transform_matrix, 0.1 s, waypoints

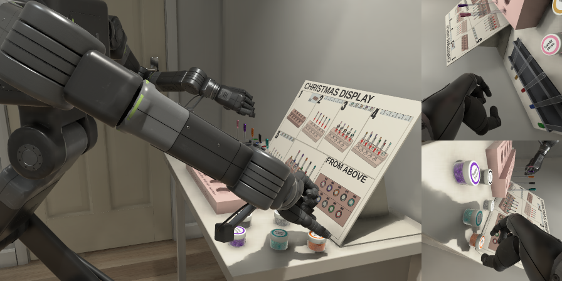R 602 -234 49, 74 18 -64, -24 97 0, 28, tips 15 17 124, 15 77 126, 6 44 75, -10 41 65, -22 39 59. L 463 365 129, 64 55 -54, -65 76 -1, 12, tips 18 -28 107, 18 -66 107, 7 -43 74, -10 -40 66, -22 -39 59. Base. Camera 488 -840 367, -13 96 -26, 99 13 0
right matrix: -0.626 -0.241 0.742 0.602 -0.156 0.970 0.184 -0.234 -0.764 -0.001 -0.645 0.049; gripper: 0.028; thumb: 0.015 0.017 0.124; index: 0.015 0.077 0.126; middle: 0.006 0.044 0.075; ring: -0.010 0.041 0.065; little: -0.022 0.039 0.059
left matrix: -0.404 -0.652 0.641 0.463 -0.354 0.758 0.548 0.365 -0.843 -0.005 -0.537 0.129; gripper: 0.012; thumb: 0.018 -0.028 0.107; index: 0.018 -0.066 0.107; middle: 0.007 -0.043 0.074; ring: -0.010 -0.040 0.066; little: -0.022 -0.039 0.059
base: 0.000 0.000 0.000

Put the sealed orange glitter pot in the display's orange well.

right matrix: -0.626 -0.241 0.742 0.601 -0.155 0.970 0.185 -0.236 -0.765 0.000 -0.644 0.040; ring: -0.010 0.041 0.066; little: -0.021 0.039 0.058
left matrix: -0.397 -0.650 0.648 0.463 -0.350 0.760 0.548 0.365 -0.848 -0.009 -0.529 0.130; thumb: 0.018 -0.027 0.107; index: 0.017 -0.066 0.107; ring: -0.010 -0.040 0.065; little: -0.021 -0.039 0.059
